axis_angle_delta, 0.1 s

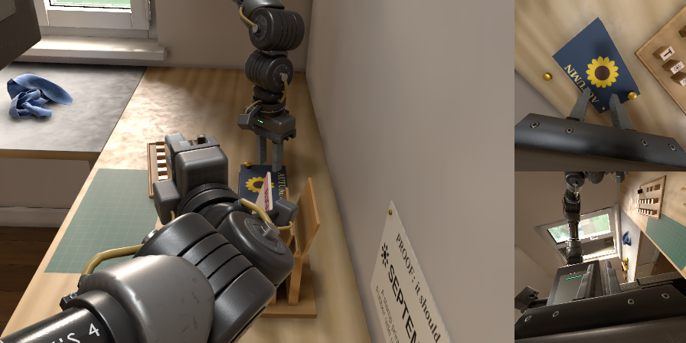R 392 -99 317, -40 92 0, 0 0 -100, 16. L 521 290 71, 6 0 -100, -69 72 -4, 36. Base. Camera 484 -581 602, 1 84 -54, 100 1 4

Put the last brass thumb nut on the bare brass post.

right position: 0.0 0.0 0.0; rotation: 0.94 0.23 -0.25 0.1
left position: 1.1 -1.0 -0.2; rotation: -0.06 -0.03 1.00 22.3
base: 0.0 0.0 0.0
